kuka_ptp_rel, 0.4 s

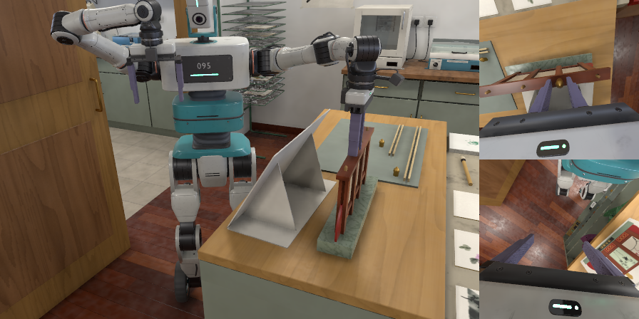R joints 131 38 -96 110 -53 97 -107, 346 -135 328, 0 0 -100, 0 100 0, 128. L joints 109 35 -106 38 -77 99 63, 601 416 241, 1 0 -100, 88 -48 1, 38. Torso joints 394. Base. Camera 1552 88 663, -91 2 -42, 3 100 -3

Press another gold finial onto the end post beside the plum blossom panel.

R: PTP_REL {A1 0.02, A2 -0.18, A3 0.01, A4 -0.05, A5 0.03, A6 -0.02, A7 0.10}
L: PTP_REL {A1 5.02, A2 1.41, A3 -0.15, A4 -1.71, A5 -1.12, A6 5.28, A7 -2.24}
L: GRIP(44.1)
